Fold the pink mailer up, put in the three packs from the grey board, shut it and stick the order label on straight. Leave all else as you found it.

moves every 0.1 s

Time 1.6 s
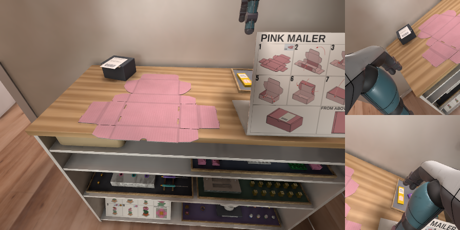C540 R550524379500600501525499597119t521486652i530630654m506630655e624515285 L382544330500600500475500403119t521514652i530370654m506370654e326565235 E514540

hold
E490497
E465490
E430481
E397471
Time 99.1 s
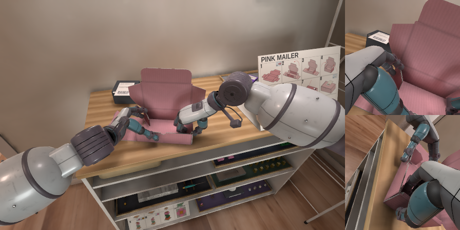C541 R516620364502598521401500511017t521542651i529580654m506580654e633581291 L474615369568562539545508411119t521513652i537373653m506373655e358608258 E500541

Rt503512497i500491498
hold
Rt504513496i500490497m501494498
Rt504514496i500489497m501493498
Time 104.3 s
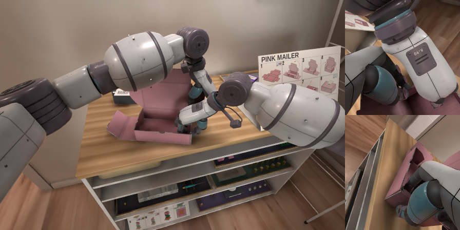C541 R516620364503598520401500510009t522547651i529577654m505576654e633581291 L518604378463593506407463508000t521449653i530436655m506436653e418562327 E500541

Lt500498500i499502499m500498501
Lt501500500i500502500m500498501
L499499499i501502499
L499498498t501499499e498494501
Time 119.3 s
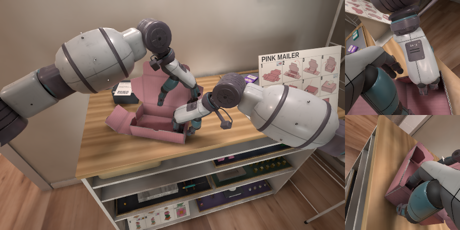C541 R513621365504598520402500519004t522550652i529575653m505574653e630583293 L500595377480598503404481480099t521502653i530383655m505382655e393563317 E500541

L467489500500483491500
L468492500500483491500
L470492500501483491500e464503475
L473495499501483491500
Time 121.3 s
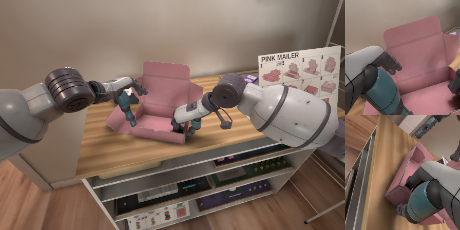C541 R512621366504598520402500519004t521550652i529574653m506574653e630583293 L466597373537590522489528405119t521513652i530371654m505370655e350582271 E500541

L490519496504484490500e496519478
L492525496506487491500
L494532495508492493500
L497529496507496495500
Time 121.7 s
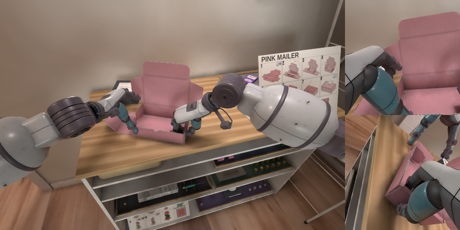C541 R512621366504598520402500519004t521550652i529574653m506574653e630583293 L463606372543583535510535407119t521513652i530371654m505370655e349590262 E500541

L498517498
L500505500501500499500
hold
hold
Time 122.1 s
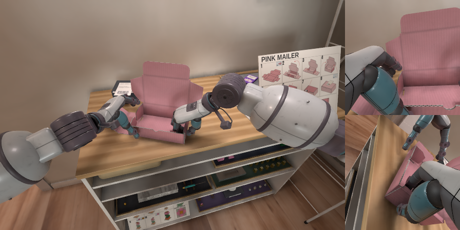C541 R512621366504598520402500519004t521550652i529574653m506574653e630583293 L462610372545581539512538408119t521513652i530371654m505370655e349593258 E500541

hold
hold
L500500501
L500500502
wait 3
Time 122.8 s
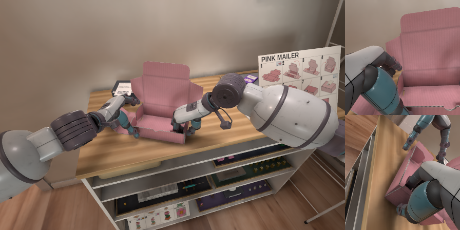C541 R512621366504598520402500519004t521550652i529574653m506574653e630583293 L462610372545581538511537408119t521513652i530371654m505370655e349593258 E500541

Rt500506498i500497499m500498499 L498502502499503493500
Rt501500500i500499500m500499500 L495504503497506487500
Rt500499500i500501500m500501500 L491506504496508483500
Rt500499500 L492505505496508482500
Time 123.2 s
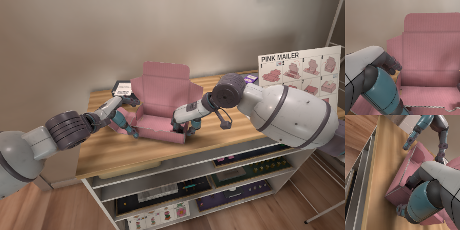C541 R512621366504598520402500519007t521548652i529575653m506575654e630583293 L462611373558575532510533406119t521513652i530371654m505370655e346591255 E500541

Ri500501500m500501500 L494505506494509483500e489480496
Rt500499500i500501500m500501500 L496505507492509484500e490474505
Rt500498500i500502500m500503500 L497502508492509487500
Ri500502500 L498503507491509489500
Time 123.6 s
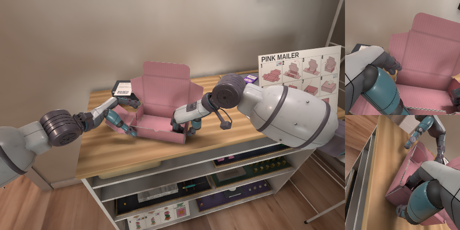C541 R512622365504598520402500519011t521546652i529577653m506577654e630583293 L461612374576562518505522403119t521513652i530371654m505370655e342582255 E500541

Rt500498500i500502500 L499502507491507492500
L501506506491505496500
R500501500t500500499 L506509502492502500500
Rm500499500 L510507500495497502500
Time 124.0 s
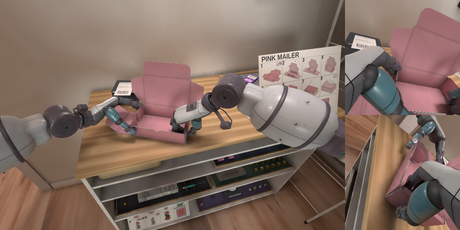C541 R512622365504598520402500519015t521544652i529580654m506579654e630583293 L461613376581558506499512401119t521513652i530371654m505370655e342574261 E500541

Rt500501499i500499499 L511506498497491502500e508526497
L511507499497489502500e510533495
Rt500496501i500502501m500501500 L511507499497488502500i496501500m501500500e512533496
Rt501500501i500500501m500499500 L511507500497488503500
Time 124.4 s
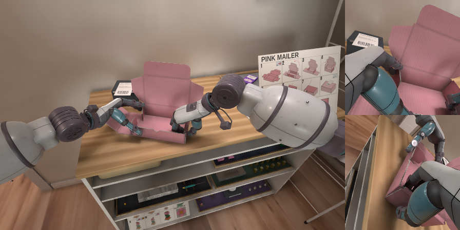C541 R512622366504598520402500519015t521544651i529580653m506579654e630583293 L465614376579560514511509401119t521513652i534370653m505370654e345585260 E500541

Rt501504500i500497500 L512508500496488503500i494502500
Rt501507498m500497499 L512509500496488502500t501501500i494501500
Rt501507498i500496499 L510509501496489501500t501496501i495503501m500502500
Rt502511496i500493498m500496498 L507509501496493501500t501493502i496505501
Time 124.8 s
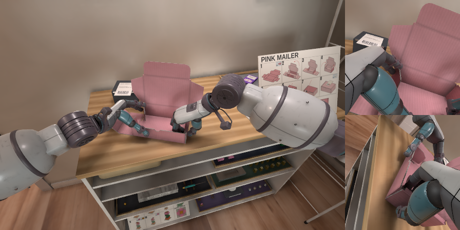C541 R513622366504598520402500519013t521545652i529579654m506578654e630583293 L469614376575562524524509403119t520516651i534367652m506369654e350595260 E500541

Li495506502
Rt501511496i500494498m500496499 Lt501492503i495508503m500504501
Rt501510497 Lt501495502
Lt501497501i495507502
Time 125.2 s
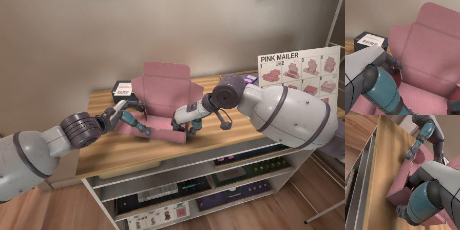C541 R513622366504598520402500519007t522548651i529575652m506575653e630583293 L470615376573563527527509404119t520511653i536369653m506372655e351596260 E500541

Rt501510497 Lt501498501i494505502m500501500
Ri500496499m500498500 Lt502498501i494504501
Rt501509497 Lt502498501
Rt500503499i500499500m500499500
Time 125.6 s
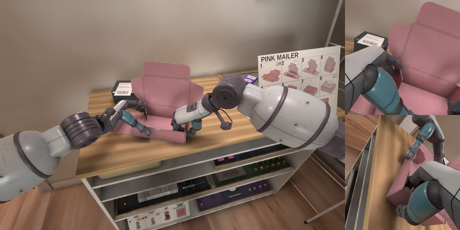C541 R513622366504598520402500519006t522548651i530575653m506575653e630583293 L470615376573563527527509404119t520512652i536368653m506373655e351596260 E500541

Rt500499500i500501500m500501500 Lt501499501i494505502
hold
Ri500501500m500501500 Li494505502
Rt500500499i500501500m500501500
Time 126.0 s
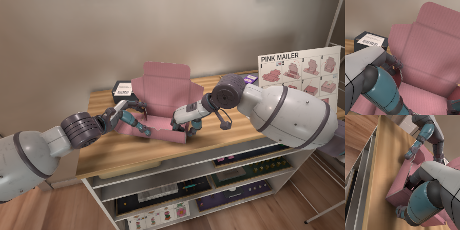C541 R512622366504598520402500519011t522545652i530577653m506576653e630583293 L470615376573563527527509404119t520513652i536367653m505373655e351596261 E500541

Rm500501499
Rt500501499 Lt501496502i494505502
L499508501t501495502i494506502
Rt500502500i500499499 L499509500t501493502i494507502m500501500
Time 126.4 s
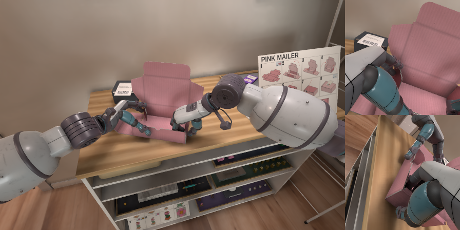C541 R512622366504598520402500519013t522544651i530578653m506578653e630583293 L470615376573563527527509404119t521512652i536368653m505373655e351596260 E500541

Rt500503500
L499509500t501494502i494509503m500502500
L499509501t500494502m501502500
Rm500499500 Lt500494502m501502500
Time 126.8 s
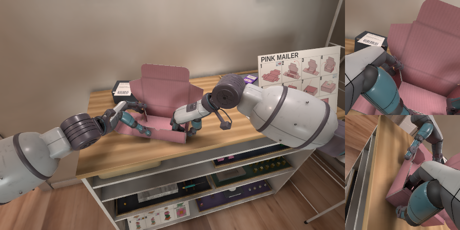C541 R512622366504598520402500519012t522545651i530578652m506578653e630583293 L470615376573563527527509404116t522510653i536372654m505375654e351597260 E500541

Rt500495502i500506502m500502502 Li494506501
Rt500494502i500507502m500499502 L500508502t499494501i494505501
Rt500496501m500502501
Rt500504499i500498500m500499500
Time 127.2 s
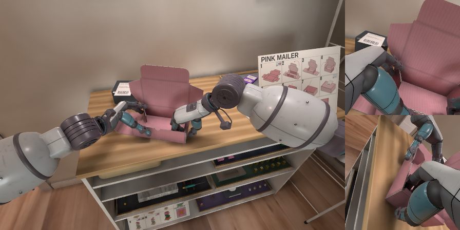C541 R512622366504598520402500519020t521541653i530584654m506579655e630583294 L470615376573563527527509404115t522510653i536373654m505376654e351597260 E500541

Rt501512497i500492499m500498499
Rt502517495i500489498m501495498
Ri500492498
Rt501512496i500494498m500495498 Lt500494502
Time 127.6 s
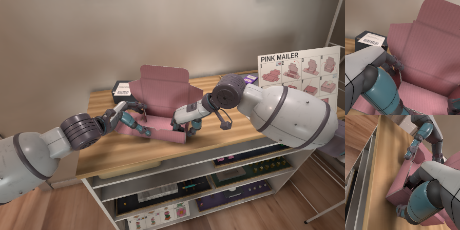C541 R513622366504598520402500519008t522548651i530576653m506576653e630583293 L470615376573563527528509404115t521509653i536373654m505375654e351597260 E500541

hold
hold
Rt501511496
hold
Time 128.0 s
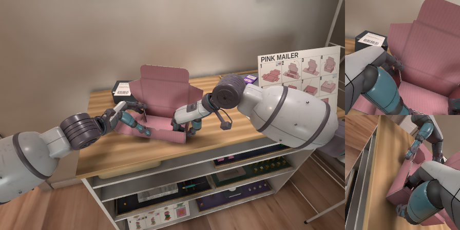C541 R513622366504598520402500519007t522548651i530576653m506575653e630583293 L470615376573563526527509404114t522509653i536373654m505375654e351596260 E500541

hold
Rt502517493i500491497m501494498 Lt500495501i496505501
Rt502523491i500487496m501492498 Lt500498501i496502501m501499501
Rt502524490 Lt500502500i496499500m501497501
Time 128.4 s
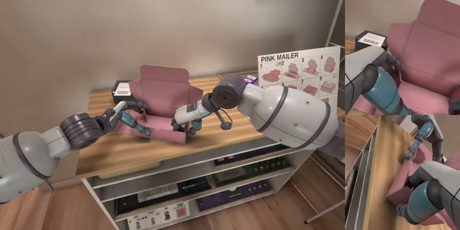C541 R513622366504598520402500519005t522550651i530575653m506575653e630583293 L469615376573563526527509404114t522509653i536373654m505375654e351596260 E500541

Rm500493497 Lt500504499i496498500m501496501
Rt502523490i499487495m500491496 Li495500500m501496500
Rt502523490i499486495 Li493501500
Li492501500m501496500
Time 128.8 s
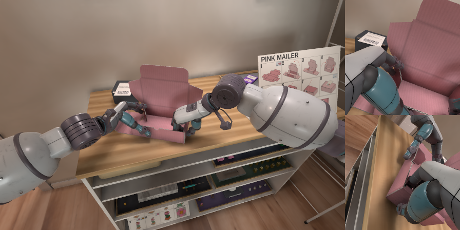C541 R512622366504598520402500519003t522551651i530574653m506574653e630583293 L470616376573563527528509404119t521513652i537370654m505373655e351597260 E500541

Li491502500m502496500
L499504501t500498501i491504501m501502500
L497498501t500496501i493506501m501504500
L495492500m502505500
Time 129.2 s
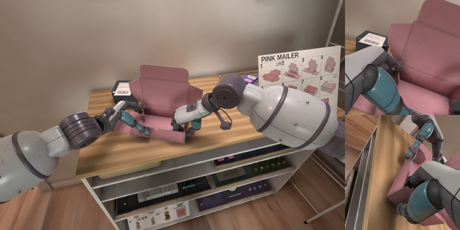C541 R512622365504598520402500519003t522550651i530574653m506574653e630583293 L469615375573563526528508404116t521511653i534375655m503374654e351596260 E500541

L494488499t500494501i495503500
L495479497t500499500
L499464495499502501500e492478507
L503456495501505504500t500502500i500491498m500504500e493472513
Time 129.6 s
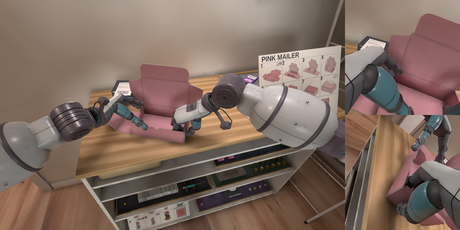C541 R512622366504598520402500519003t522551651i529575653m506574653e630583293 L468604374573564524526506404109t522509653i530381657m506378655e349591260 E500541

L506463496502509509500m500507500
L507476499502513512500m500510500
L507485501502515513500m500510500
L507488502502515513500m500511500
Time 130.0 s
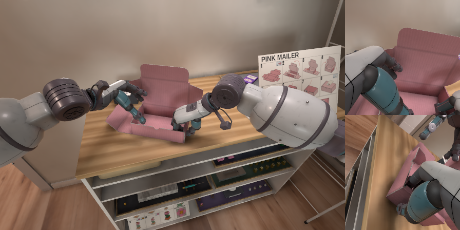C541 R512622366504598520402500519003t522551651i529575653m506574653e630583293 L470595373565575515508512401107t521510653i530375655m506389654e347581267 E500541

L507490500503514513500m500511500
L507491500503514513500m500511500
L507492501503515513500m500511500
L508492501502515513500t500496501i500501500m500500499
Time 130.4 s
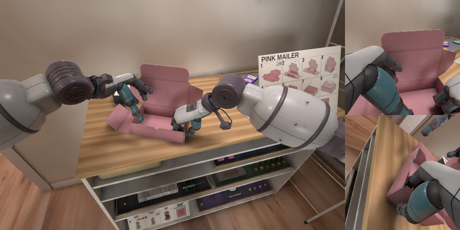C541 R512622366504598520402500519003t522551651i529575653m506574653e630583293 L473592373553585506485516402100t521510653i530375655m506403655e349574274 E500541

L508493502502515513500t500482503i500509502m500501499
L508494501502514513500t500498500i500499499m500503500
L508494501503514513500t500500499i500497498m500504501e510486520
L509495501503515513500t500501498i500497497m500504501e511486520
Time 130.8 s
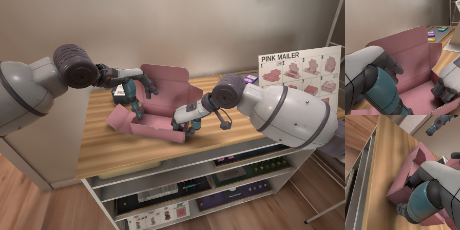C541 R512622366504598520402500519003t522551651i529575653m506574653e630583293 L475590373539592501466515407089t521503654i530382657m506404654e353569282 E500541

L509495501503515513500t500494499i500501498
L510496501502515512500t500490500i500503498
L511497501502515512500t500490500i500504499
L512497502502516512500t500489500i500507500
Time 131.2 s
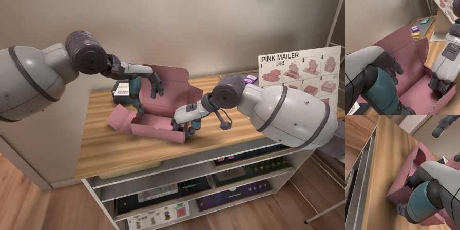C541 R512622366504598520402500519003t522551651i529575653m506574653e630583293 L478589373522597498446510417078t521494654i530385655m506406655e358565290 E500541

L513497502502516512500t500489500i500509500
L514498502502516511500t500496500i500504500m500503500
L516499501502516511500t500497500i500503500m500506500
L516500502501516511500t500497500i500504500
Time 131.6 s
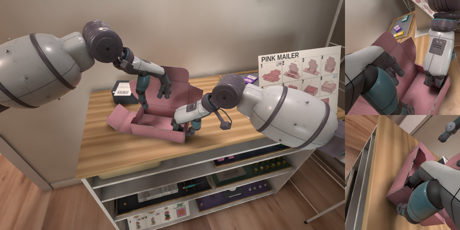C541 R512622366504598520402500519003t522551651i529575653m506574653e630583293 L483589374504600498425501434063t522485653i530393655m506410655e366562299 E500541

L517500503501516510500m500506500
L518502503501517510500t500496500i500504500m500506500e523490521
L519503503501517510500t500496500i500504500m500506500e526489522
L520502503500517509500t500496500i500504500m500506500e528490522
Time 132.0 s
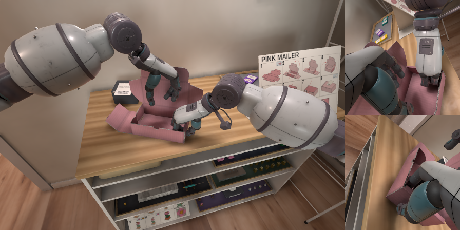C541 R512622366504598520402500519003t522551651i529575653m506574653e630583293 L490589375490599499412491453052t522481653i529398655m506418655e376558308 E500541

L522503503500517508500t500495500i500504500m500506500
L523504503500518508500t500495500i500505500m500506500
L524506503499518508500t500495500i500505500m500506500
L524506504499518508500t500495500i500505500m500506500
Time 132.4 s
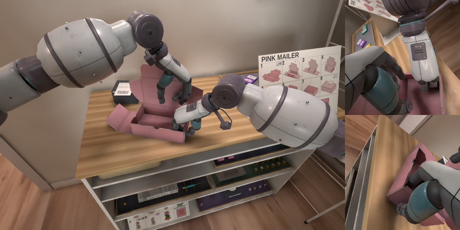C541 R512622366504598520402500519003t522551651i529575653m506574653e630583293 L499591377479598502405480476040t522475654i529404655m506425655e388556316 E500541

L524506505499518508500t500495500i500506500m500506500
L525506504499518508500t500495500i500506500m500506500
L525506504499518508500t500495500i500506500m500506500
L525508504499518508500t500494500i500506500m500506500e537492515
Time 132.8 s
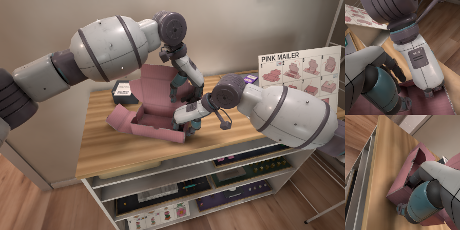C541 R512622366504598520402500519003t522551651i529575653m506574653e630583293 L508593379470595507405470500027t522469654i529411655m506432655e403554323 E500541

L524511504499517508500t500494500i500506500
L520516503499514506500t500494500i500506500
L512523502500509504500t500494500i500506500
L503524501t499494500i500507500
